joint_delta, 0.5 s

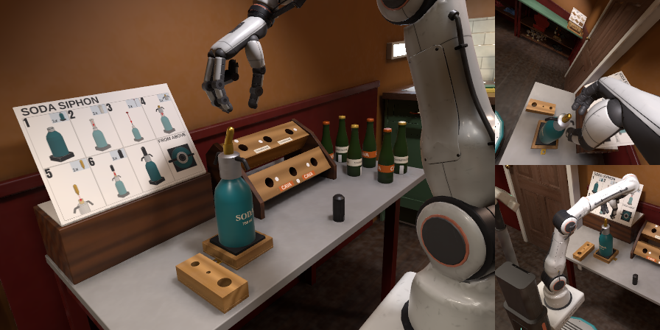R joints 22 13 74 0 117 -124, 568 -49 1145, -5 5 -100, 38 93 3, 45, tips 21 33 176, 34 100 178, 9 99 178, -14 59 86, -31 56 79. Torso joints 412. Base. Camera -41 544 1278, 67 -67 -32, -72 -69 -8

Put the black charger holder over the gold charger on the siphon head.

R622461630532414456503t500498500i500501500m500501500r500499506l500500504 B500500500
